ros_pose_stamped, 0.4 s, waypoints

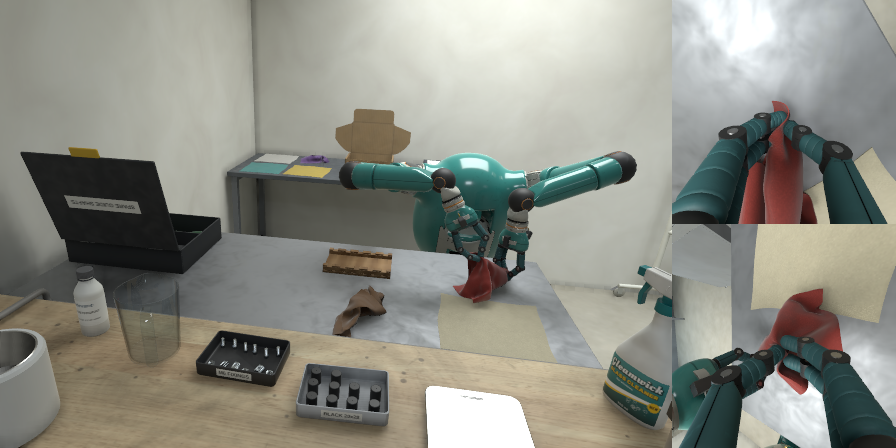R 526 -22 113, 21 50 -84, 13 -87 -48, 0, tips 0 -8 145, 12 5 147, -12 6 145. L 456 87 30, 1 0 -100, 74 68 0, 0, tips 0 6 146, 12 -5 147, -12 -6 148. Base. Camera 1698 -242 621, -92 -15 -36, -17 98 3
right_pose: {position: {x: 0.5257, y: -0.0215, z: 0.1128}, orientation: {x: -0.959, y: -0.036, z: -0.117, w: 0.257}}
right_gripper: {position: 0.0000}
right_thumb: {thumb_x: 0.0000, thumb_y: -0.0077, thumb_z: 0.1449}
right_index: {index_x: 0.0115, index_y: 0.0045, index_z: 0.1465}
right_middle: {middle_x: -0.0115, middle_y: 0.0065, middle_z: 0.1453}
left_pose: {position: {x: 0.4559, y: 0.0866, z: 0.0296}, orientation: {x: 0.403, y: 0.915, z: 0.001, w: 0.004}}
left_gripper: {position: 0.0000}
left_thumb: {thumb_x: 0.0000, thumb_y: 0.0065, thumb_z: 0.1464}
left_index: {index_x: 0.0115, index_y: -0.0046, index_z: 0.1472}
left_middle: {middle_x: -0.0115, middle_y: -0.0063, middle_z: 0.1476}
base: {forward: 0.0000, left: 0.0000, turn_left: 0.000}

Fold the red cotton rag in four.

right_pose: {position: {x: 0.5258, y: -0.0219, z: 0.1127}, orientation: {x: -0.958, y: -0.037, z: -0.118, w: 0.258}}
right_thumb: {thumb_x: 0.0000, thumb_y: -0.0026, thumb_z: 0.1422}
right_index: {index_x: 0.0115, index_y: -0.0009, index_z: 0.1442}
right_middle: {middle_x: -0.0115, middle_y: 0.0044, middle_z: 0.1446}
left_pose: {position: {x: 0.4526, y: 0.0892, z: 0.0570}, orientation: {x: 0.440, y: 0.898, z: -0.008, w: 0.008}}
left_thumb: {thumb_x: 0.0000, thumb_y: -0.0018, thumb_z: 0.1428}
left_index: {index_x: 0.0115, index_y: 0.0013, index_z: 0.1445}
left_middle: {middle_x: -0.0115, middle_y: 0.0019, middle_z: 0.1442}
base: {forward: -0.0001, left: 0.0002, turn_left: 0.000}
